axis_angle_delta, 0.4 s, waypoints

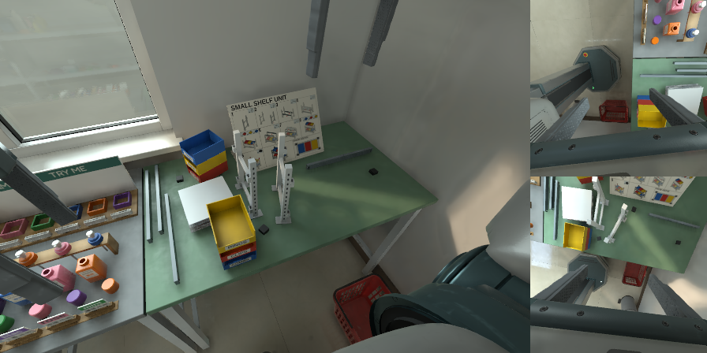R 476 -369 551, 0 0 -100, 0 -100 0, 128. L 394 161 407, -13 -14 -98, 99 4 -14, 128. Base. Head -26 45. Camera 128 -36 703, 64 -31 -70, -44 -90 0

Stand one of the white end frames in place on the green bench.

right position: 0.0 0.0 0.0; rotation: -0.36 -0.93 0.11 0.1
left position: 2.9 4.0 0.1; rotation: 0.69 -0.67 -0.28 11.2
